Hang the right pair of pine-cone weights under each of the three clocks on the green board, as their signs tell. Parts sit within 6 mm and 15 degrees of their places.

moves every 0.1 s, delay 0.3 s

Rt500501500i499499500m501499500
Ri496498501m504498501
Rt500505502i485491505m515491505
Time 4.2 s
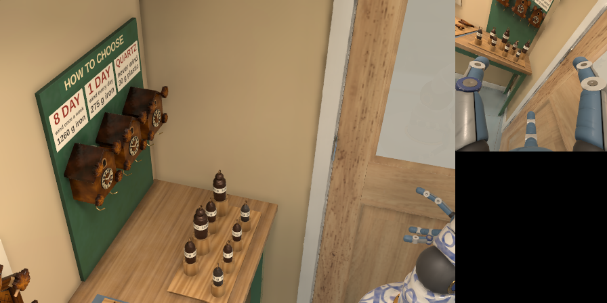C536 R627747505411507545545501589142t500418647i570541647m430541647e667664466

Rt500506502i485491505m515491505
Ri485491504m515491504
Rt500503500i484491502m516491502
Rt500503500i484491501m516491501
Rt500504500i484491500m516491500
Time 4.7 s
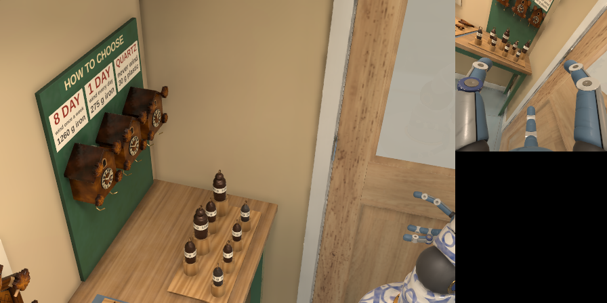C536 R627747505411507545545501589120t500424649i556532652m444532652e667664466

Rt500506500i485491499m515491499
Rt500506500i485491498m515491498
Rt500507500i485492497m515492497
Rt500509500i486492497m514492497
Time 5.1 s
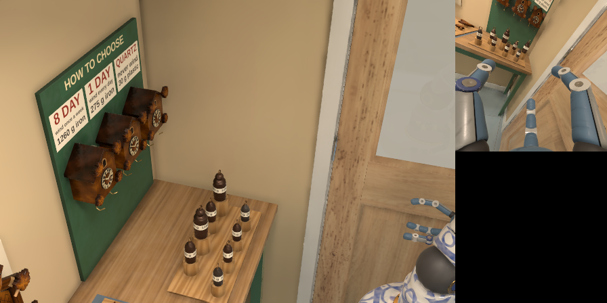C536 R627747505411507545545501589088t500429649i537521652m463521652e667664466

Rt500510499i487493497m513493497
Rt500510499i489494497m511494497
R500497500t500510498i491495498m509495498
R500491500e500491500
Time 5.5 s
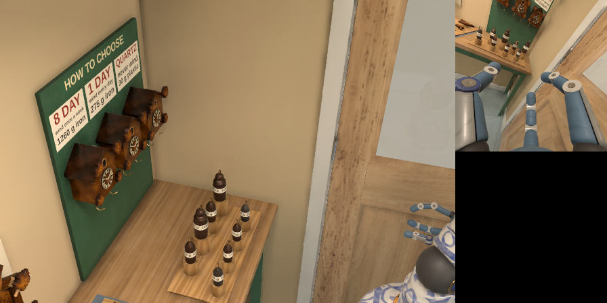C536 R627747505411507545545501589056t500440648i520512649m480512649e667664466

R500483500e502483501
R500477500t500501500e501477500
R500473500e495474498
R499474500e495475498
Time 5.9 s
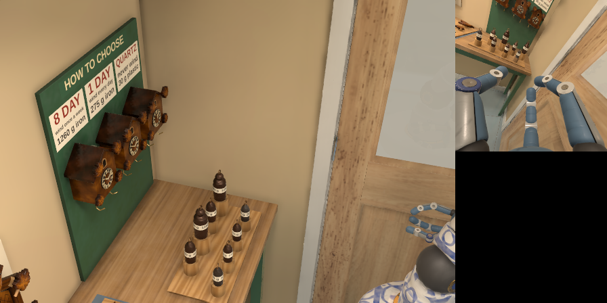C536 R627743505411507545545501589036t500449647i512507647m488507647e666660466

R499478500e499479500
R500480500e501480501
R500480500e501480501
R500481500e503481501
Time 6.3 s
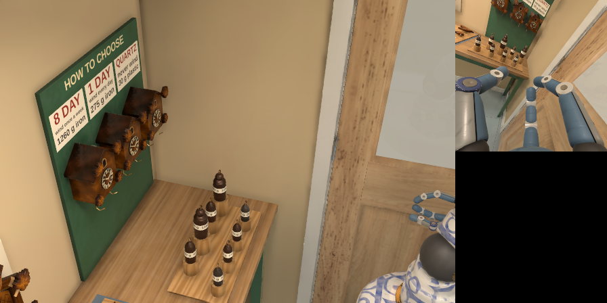C536 R627732505411507545545501589035t500450647i511507647m489507647e665650465

R500486500e507485502
hold
hold
hold
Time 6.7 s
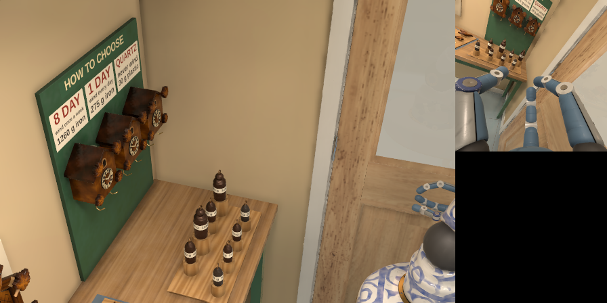C536 R627725505411507545545501589035t500450647i511507647m489507647e666642466

hold
hold
B501499500
B507491501
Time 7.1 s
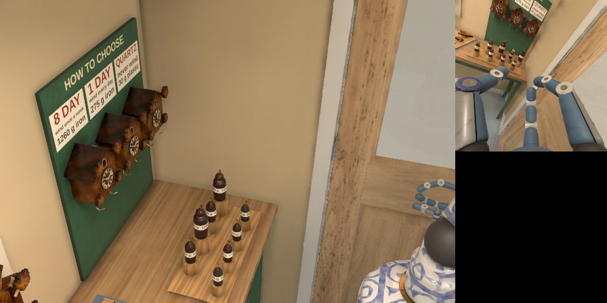C536 R627725505411507545545501589035t500450647i511507647m489507647e667642466

B516479503
B522471505
B522471505
B516480504
hold
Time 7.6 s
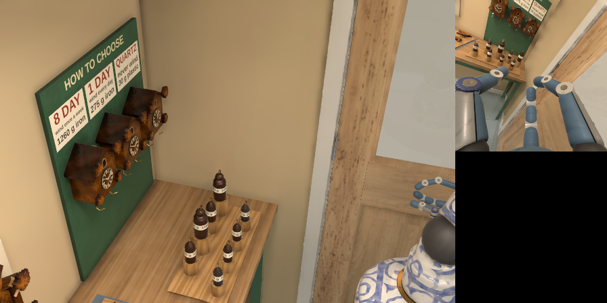C536 R624725511411507545545501589035t500450647i511507647m489507647e663642475

hold
hold
hold
hold
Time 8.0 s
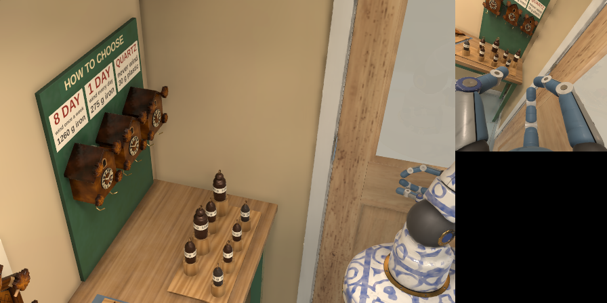C536 R620725520410507544544501590035t500450647i511507647m489507647e661642481

hold
hold
R499501500499500500500
R498503499497498499500
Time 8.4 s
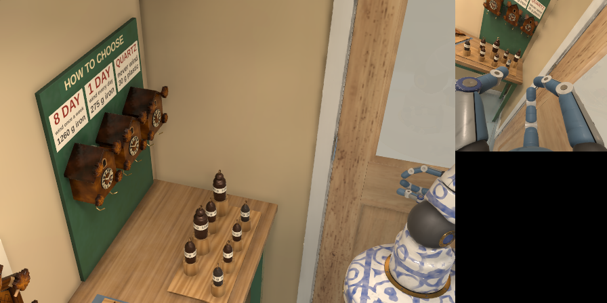C536 R621725519410507544544501590035t500450647i511507647m489507647e661642481

R496506498493496498500
R494510498488494496500
R493514497484492494500
R493517495480492492500
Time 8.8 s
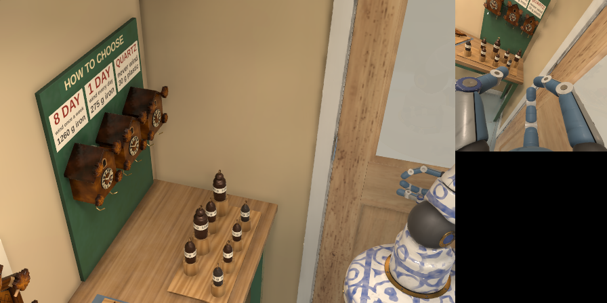C536 R620726519410509542542504591035t500450647i511507647m489507647e660641482

R495520495476492489500
R497522495474492486500
R500523496473493482500e471490509
R504523498473496478500e467489506
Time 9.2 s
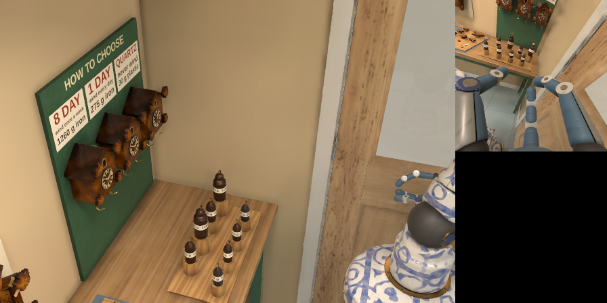C536 R617733517408527527534524591035t500450647i511507647m489507647e654639485

R509521503475500474500e467489501
R514519509477503470500e466489497
R516514516482507469500e467490493
R516508525487511468500e468491489
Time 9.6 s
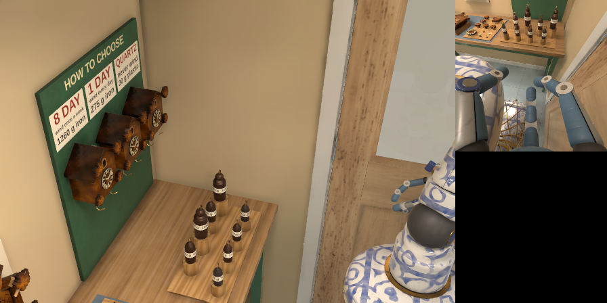C536 R619743515418558503537548579035t500450647i511507647m489507647e641635488

R510504533494512467500e469492486
R496503537501510470500e472494487
R479503536506505476500e476496489
R463503532510501481500e479497491
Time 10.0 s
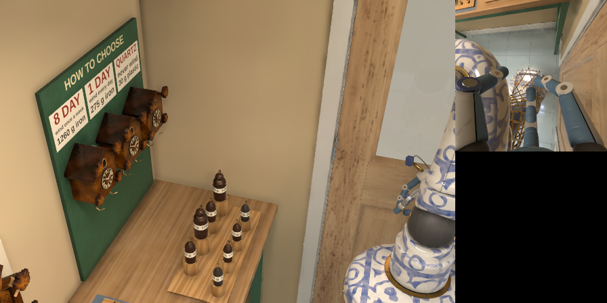C536 R626750523452587493567542561035t500450647i511507647m489507647e628631485

R452503528513498486500e481497492
R442501523515497491500
R435498518517496496500
R431494511517495501500
